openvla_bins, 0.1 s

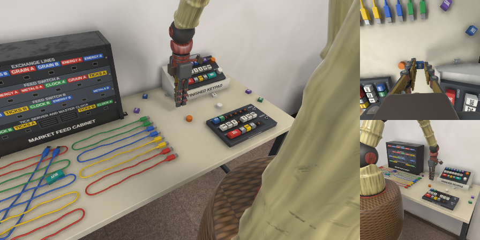R -4 -84 876, -4 76 65, -47 -59 66, 21. Base. Camera 570, 3 -76 -65

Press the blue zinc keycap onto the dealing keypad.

133 129 123 127 148 146 30 128 128 128
